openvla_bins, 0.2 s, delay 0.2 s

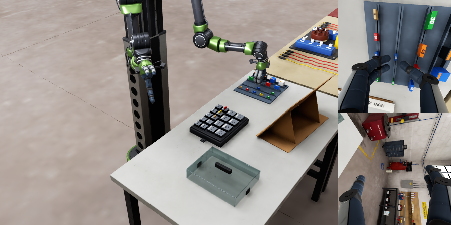R -71 -104 1361, 23 69 -69, 0 -70 -71, 126, tips 0 -75 146, 12 74 147, -12 74 147. L 552 -190 2067, -2 86 51, 66 -37 65, 20, tips 0 19 145, 12 -18 147, -12 -18 147. Base. Camera 1966, -4 -81 -58

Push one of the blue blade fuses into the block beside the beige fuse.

128 128 128 128 128 128 255 128 128 128 128 128 128 128 128 128 129 139 136 128 128 128 30 128 128 128 128 129 128 128 128 128 128 128 128
